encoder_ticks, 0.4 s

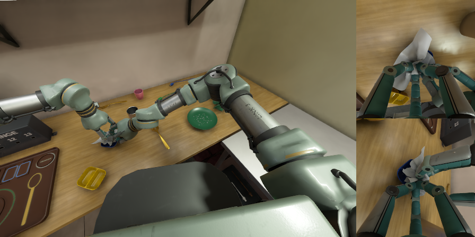R joints 92 1 -115 99 -147 27 -67, 453 236 847, 20 75 -63, 92 8 39, 0, tips 0 -6 147, 7 4 147, -6 4 147. L joints 96 53 -103 109 -115 94 -20, 461 267 851, -2 -7 -100, 68 -74 4, 4, tips 0 10 146, 9 -5 145, -8 -5 145. Torso joints 292. Base. Head -9 49. Camera 104 -9 1325, 65 -10 -75, -15 -99 0
3094,2060,738,3171,374,2355,1291,0,0,-6,147,7,4,147,-6,4,147,3135,2654,876,3292,745,3112,1817,4,0,10,146,9,-5,145,-8,-5,145,292,0,0,2048,1951,2601

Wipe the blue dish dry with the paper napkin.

3094,2060,738,3170,373,2355,1291,0,0,-1,144,0,0,144,0,0,143,3099,2685,916,3341,707,3137,2161,1,0,8,145,6,-4,144,-8,-4,145,292,0,0,2048,1950,2601
